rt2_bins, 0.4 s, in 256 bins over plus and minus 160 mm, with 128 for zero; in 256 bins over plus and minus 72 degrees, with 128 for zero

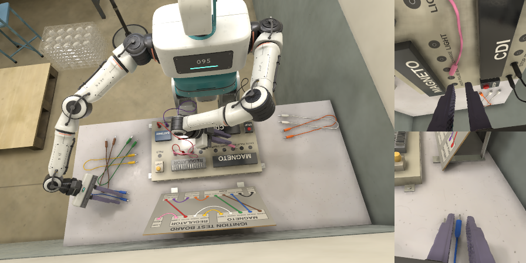R 551 -427 47, 23 70 -68, 95 -31 0, 22. L 340 75 95, 4 73 -69, -100 5 0, 19. Base. Camera 653 -1 1017, -37 -6 -93, 6 99 -9

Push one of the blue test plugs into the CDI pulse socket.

0 128 128 128 128 128 128 211 133 134 112 127 128 95 218 128 128 128
